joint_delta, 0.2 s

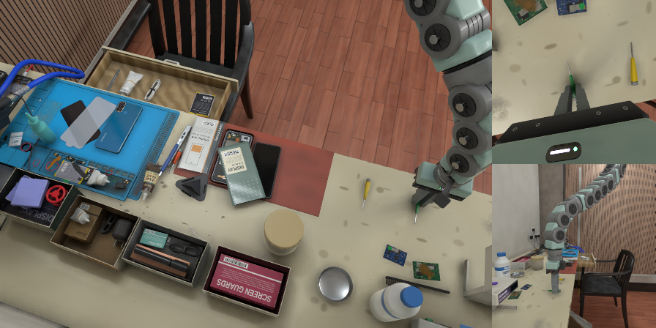R joints 29 17 6 3 9 -21 49, 521 -346 79, -1 1 -100, -100 3 1, 11. Torso joints 489. Camera 206 -809 966, -14 43 -89, 95 31 0

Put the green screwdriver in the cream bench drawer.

R464474525548542461516489
